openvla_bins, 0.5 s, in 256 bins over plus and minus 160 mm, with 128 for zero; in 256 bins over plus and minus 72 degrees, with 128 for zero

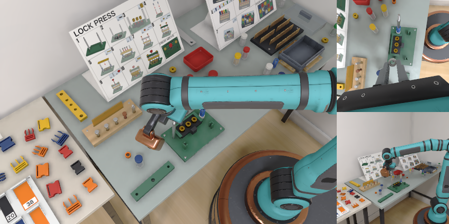R 13 13 907, 17 25 95, 86 43 -27, 21. Camera 949, 0 -54 -84

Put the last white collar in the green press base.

129 134 137 128 128 128 0
